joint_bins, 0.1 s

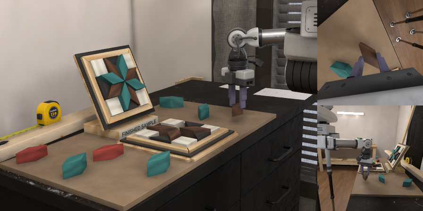R joints 99 99 -87 123 -81 88 -48, 561 -243 79, 0 -1 -100, -95 31 0, 37. Torso joints 688. Base. Camera -95 1076 460, 58 -77 -25, -80 -59 -4

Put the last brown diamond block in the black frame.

118 130 129 130 131 129 134 68 128 128 128 128
